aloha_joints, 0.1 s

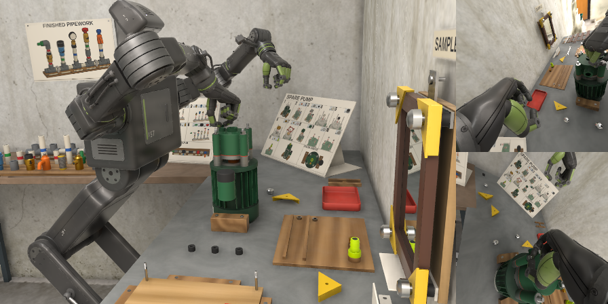R joints 118 29 -88 131 91 -58 50, 290 36 259, 0 0 -100, 49 87 0, 2, tips 17 35 106, 18 59 108, 7 44 63, -10 42 57, -22 42 51. L joints 115 86 -79 114 118 -75 4, 371 297 338, 0 -26 -97, -82 55 -15, 8, tips 18 -30 106, 18 -64 108, 6 -44 74, -10 -40 66, -22 -39 60. Torso joints 326. Base. Camera 724 -1033 487, -36 90 -25, 93 36 -5
[2.000, 1.508, -1.387, 1.997, 2.067, -1.311, 0.068, 0.09, 0.018, -0.030, 0.106, 0.018, -0.064, 0.108, 0.006, -0.044, 0.074, -0.010, -0.040, 0.066, -0.022, -0.039, 0.060, 2.059, 0.503, -1.543, 2.293, 1.589, -1.019, 0.868, 0.02, 0.017, 0.035, 0.106, 0.018, 0.059, 0.108, 0.007, 0.044, 0.063, -0.010, 0.042, 0.057, -0.022, 0.042, 0.051, 0.326, 0.000, 0.000, 0.000]

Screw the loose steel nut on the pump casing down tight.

[2.001, 1.509, -1.387, 1.997, 2.068, -1.311, 0.067, 0.09, 0.018, -0.030, 0.107, 0.018, -0.064, 0.108, 0.006, -0.044, 0.074, -0.010, -0.040, 0.066, -0.021, -0.039, 0.060, 2.180, 0.396, -1.576, 2.338, 1.492, -1.175, 1.401, 0.00, 0.018, 0.041, 0.102, 0.019, 0.050, 0.104, 0.007, 0.044, 0.063, -0.010, 0.043, 0.056, -0.021, 0.041, 0.052, 0.326, 0.000, 0.000, 0.000]
